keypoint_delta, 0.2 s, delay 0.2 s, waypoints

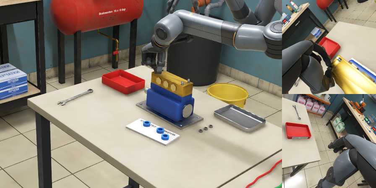R 208 525 1915, 0 100 0, -100 0 3, 96, tips 17 -13 122, 29 106 123, 6 107 125, -18 107 121. L 84 646 1557, 1 100 -1, 43 -1 -90, 0, tips 17 -33 107, 25 -57 109, 6 -44 70, -13 -40 62. Base. Camera 787, 2 43 90, 100 -5 0

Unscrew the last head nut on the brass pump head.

R500500500 L501500497508500515496500489t504484491i499516489m500500495r500499496 B500500500
